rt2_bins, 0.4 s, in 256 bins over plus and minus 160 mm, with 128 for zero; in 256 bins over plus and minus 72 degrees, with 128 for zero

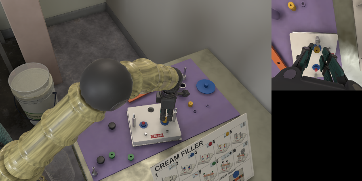R 682 -444 106, 0 0 -100, -86 -51 0, 30. Base. Camera 27 -761 1132, 51 38 -77, 59 -81 0

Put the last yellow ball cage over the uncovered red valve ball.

0 155 123 177 128 128 128 187 128 128 128
